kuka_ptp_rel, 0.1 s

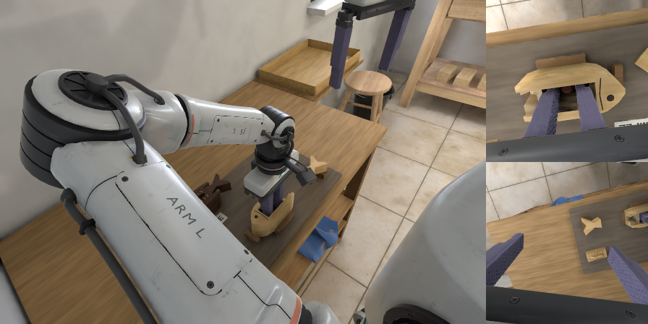R joints 129 31 -105 86 -58 99 -127, 460 -160 304, 0 0 -100, 0 100 0, 128. L joints 113 20 -126 107 -75 59 -83, 411 89 35, 0 0 -100, -37 93 0, 24. Torso joints 273. Base. Camera 95 285 576, 66 -28 -70, -45 -89 -7

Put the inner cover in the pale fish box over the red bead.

R: PTP_REL {A1 0.02, A2 0.03, A3 0.00, A4 0.07, A5 0.00, A6 -0.02, A7 0.03}
L: PTP_REL {A1 0.84, A2 0.35, A3 0.71, A4 0.05, A5 0.96, A6 0.99, A7 -0.51}
L: GRIP(32.8)
